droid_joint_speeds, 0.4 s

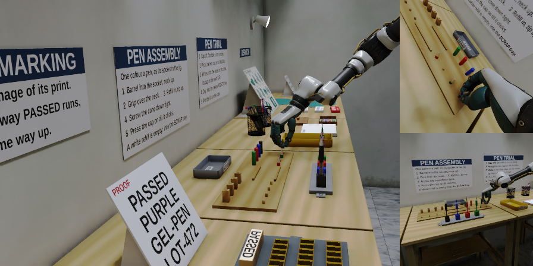R joints -24 55 87 26 -31 44, 339 -583 47, 3 -2 -100, 90 -44 4, 3, tips 15 38 124, 23 56 125, 6 55 125, -9 41 58, -21 40 52. Torso joints 457. Base. Camera 1478 355 394, -62 -76 -20, -77 64 -5

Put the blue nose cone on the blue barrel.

[-0.08, 0.13, 0.12, 0.24, 0.11, -0.27, 1.00, 0.000, 0.000, 0.000, 0.000, 0.000, 0.000, 0.000, 0.000, 0.000, -0.001, 0.006, -0.004, -0.002, 0.003, -0.003, 0.000, 0.000, 0.000, 0.000]
